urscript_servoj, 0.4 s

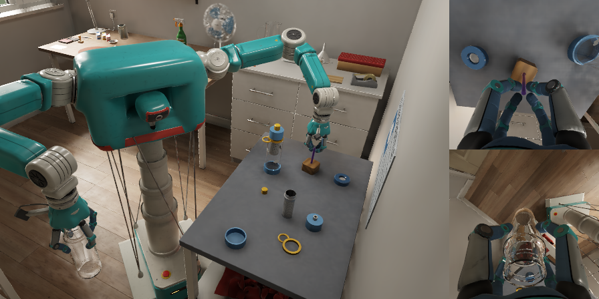R joints 90 63 -84 88 -79 84 97, 516 -299 196, 0 -1 -100, -57 82 0, 51, tips 0 -32 122, 33 0 122, 0 32 122, -31 0 122. L joints 45 100 -62 103 -82 69 -75, 364 543 106, 0 0 -100, 0 -100 0, 14, tips 0 14 121, 14 0 120, 0 -14 120, -14 0 120. Torso joints 464. Base. Camera 1106 -218 810, -73 37 -58, 44 90 1
servoj([1.5674, 1.0970, -1.4692, 1.5353, -1.3705, 1.4593, 1.6992]) # right
rq_move(153) # right
set_thumb([0.000, -0.032, 0.122]) # right
set_index([0.033, 0.000, 0.122]) # right
set_middle([0.000, 0.032, 0.122]) # right
set_ring([-0.031, 0.000, 0.122]) # right
servoj([0.7884, 1.7418, -1.0875, 1.7921, -1.4321, 1.1991, -1.3149]) # left
rq_move(227) # left
set_thumb([0.000, 0.014, 0.121]) # left
set_index([0.014, 0.000, 0.120]) # left
set_middle([0.000, -0.014, 0.120]) # left
set_ring([-0.014, 0.000, 0.120]) # left
set_torso([0.464])
set_base([0.000, 0.000, 0.0000])

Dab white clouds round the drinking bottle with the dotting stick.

servoj([1.5683, 1.0974, -1.4688, 1.5358, -1.3700, 1.4604, 1.6996]) # right
rq_move(182) # right
set_thumb([0.000, -0.002, 0.108]) # right
set_index([-0.009, 0.000, 0.097]) # right
set_middle([0.002, -0.009, 0.097]) # right
set_ring([0.009, 0.000, 0.098]) # right
servoj([0.7721, 1.7299, -1.0953, 1.7892, -1.4471, 1.1756, -1.3105]) # left
rq_move(215) # left
set_thumb([0.000, 0.018, 0.123]) # left
set_index([0.018, 0.000, 0.123]) # left
set_middle([0.000, -0.018, 0.123]) # left
set_ring([-0.018, 0.000, 0.123]) # left
set_base([0.000, 0.000, -0.0002])
